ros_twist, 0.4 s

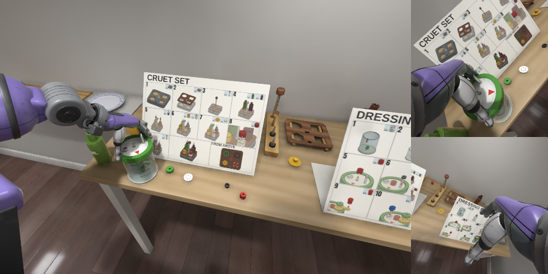R 414 -223 1326, 0 0 -100, 100 0 0, 96, tips 15 -12 123, 21 106 124, 4 106 125, -13 107 122. L 348 418 1028, -1 -2 -100, -100 8 1, 96, tips 13 10 123, 21 -107 124, 3 -106 125, -12 -103 122. Base. Head 28 42. Camera 97 38 1425, 66 35 -67, 47 -88 0

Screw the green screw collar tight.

right_twist: {linear: {x: 0.000, y: 0.000, z: 0.000}, angular: {x: 0.00, y: 0.00, z: 0.00}}
right_gripper: {position: 0.096}
right_thumb: {thumb_x: 0.000, thumb_y: 0.000, thumb_z: 0.000}
right_index: {index_x: 0.000, index_y: 0.000, index_z: 0.000}
right_middle: {middle_x: 0.000, middle_y: 0.000, middle_z: 0.000}
right_ring: {ring_x: 0.000, ring_y: 0.000, ring_z: 0.000}
left_twist: {linear: {x: 0.001, y: 0.007, z: -0.001}, angular: {x: 0.09, y: -0.05, z: -1.30}}
left_gripper: {position: 0.087}
left_thumb: {thumb_x: 0.000, thumb_y: 0.000, thumb_z: 0.000}
left_index: {index_x: 0.000, index_y: 0.000, index_z: 0.000}
left_middle: {middle_x: 0.000, middle_y: 0.000, middle_z: 0.000}
left_ring: {ring_x: 0.000, ring_y: 0.007, ring_z: 0.001}
cmd_vel: {linear: {x: 0.000, y: 0.000}, angular: {z: 0.000}}
head: {pan: 0.00, tilt: 0.00}
